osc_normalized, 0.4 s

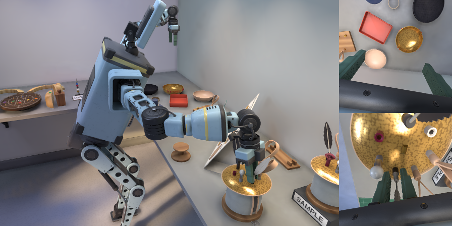R 422 -753 179, 12 -22 -97, 88 47 0, 19. L 455 437 421, 0 0 -100, 0 100 0, 110. Base. Camera -46 -1366 774, 23 87 -44, 97 -25 1

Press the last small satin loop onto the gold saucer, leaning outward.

[-0.007, 0.023, 0.060, 0.000, 0.000, 0.000, 0.65, 0.000, 0.000, 0.000, 0.000, 0.000, 0.000, -1.00, 0.000, 0.000, 0.000]
